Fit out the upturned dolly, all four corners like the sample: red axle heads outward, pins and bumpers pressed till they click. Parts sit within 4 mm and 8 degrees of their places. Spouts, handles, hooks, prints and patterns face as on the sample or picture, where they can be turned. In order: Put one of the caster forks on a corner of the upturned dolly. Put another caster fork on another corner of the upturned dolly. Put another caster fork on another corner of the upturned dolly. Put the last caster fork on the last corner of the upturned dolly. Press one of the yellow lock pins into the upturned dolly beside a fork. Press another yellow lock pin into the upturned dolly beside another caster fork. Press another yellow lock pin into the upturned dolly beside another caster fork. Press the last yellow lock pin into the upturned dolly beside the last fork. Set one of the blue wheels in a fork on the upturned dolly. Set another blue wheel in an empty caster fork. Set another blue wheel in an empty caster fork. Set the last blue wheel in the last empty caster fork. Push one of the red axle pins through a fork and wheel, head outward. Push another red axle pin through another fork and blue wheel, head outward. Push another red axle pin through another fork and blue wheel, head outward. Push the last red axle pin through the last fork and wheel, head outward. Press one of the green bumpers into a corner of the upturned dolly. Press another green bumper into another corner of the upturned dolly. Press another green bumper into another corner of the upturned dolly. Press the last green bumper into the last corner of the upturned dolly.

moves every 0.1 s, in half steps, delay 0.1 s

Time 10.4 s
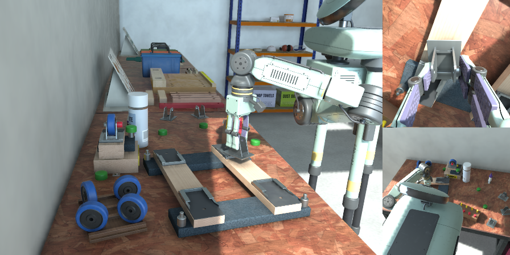C518 R541595517500600501425500434042e625556491

R534494398500518500500e553494512
R534496400498518500500e543492512
R534494402498518500500e532504506
R534498400498518500500e529490511
R534500400498518498500e522488510
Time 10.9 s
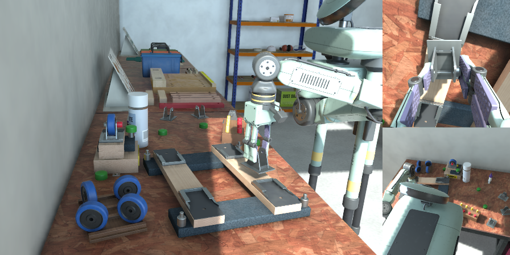C518 R551593490500600501414500448042e638556493

R536498400498518500500e515504503
R534502400498518500500e506516497
R531508405498516500500e499516494
R528514411500516500500e497514494
R521520437498512500500e498500498
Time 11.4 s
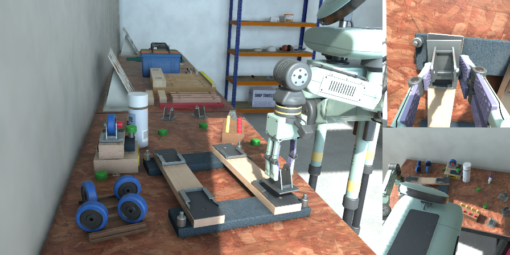C518 R561594462500600501407500463042e642558494

R511522461498508498500e501488504
R503514483e499488504
hold
hold
R500498500
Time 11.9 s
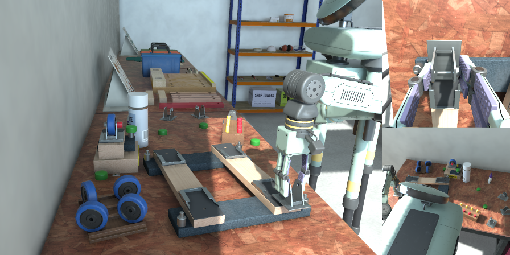C518 R564598452500600500405500469042e642557494

R498500502
R494508513
R490516524
R489516537
R487508547500500502500e511498504
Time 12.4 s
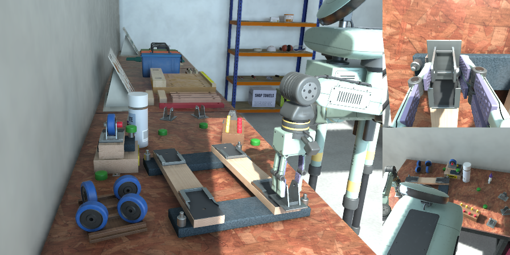C518 R563601456500600500405500469042e642558494

R483502552e507492505
R482498554e505494503
R482500554e502496502
R485500550e500494502
R489498537
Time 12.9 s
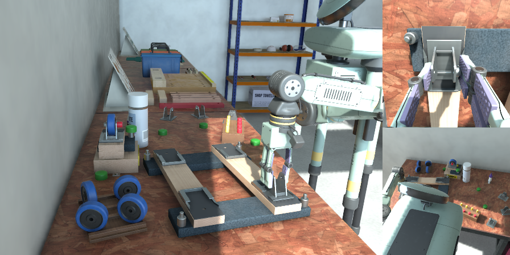C518 R558601471499600500405499469042e644556495

R493500526
R497500515
hold
hold
R500500500502500500510
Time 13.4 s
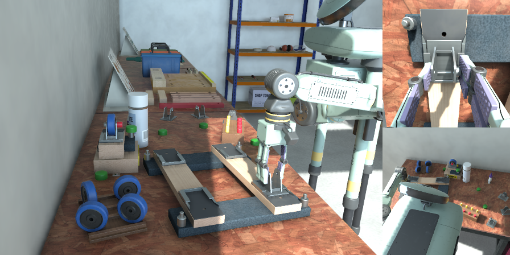C518 R557601475499600500405499469042e644556495

hold
R500500500500500500500
hold
hold
hold
R500478500
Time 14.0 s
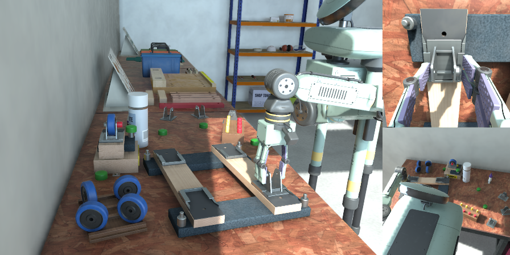C518 R557601475499600500405500469052e644556495

R499456506500502500507
R498448533500510500500e498474509
R498454564500520500500e502472512
R498472588500528498500e506482509
R498490600500532498500e505492505
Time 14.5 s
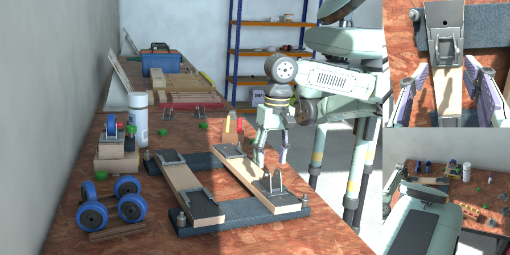C518 R557591482499600500403499477059e644552497

R498498608502534500500e502496502
R498502608502534500500e496498499
R498502610502534500500e487498496
R498504606502534500500e481496495
R496504609502534500500e470494493
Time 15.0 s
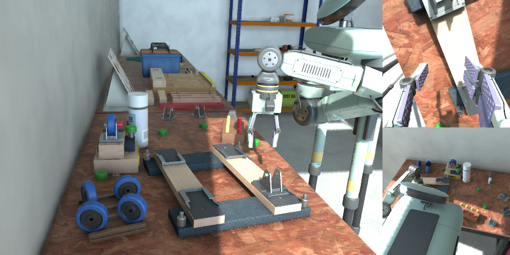C518 R556590511500600499400500508059e643550497

R496504611502534500500e462490493
R498504608502534500500e454488492
R498506610502534500500e441490491
R496506609502534500500e419510481
R496504609502534500500
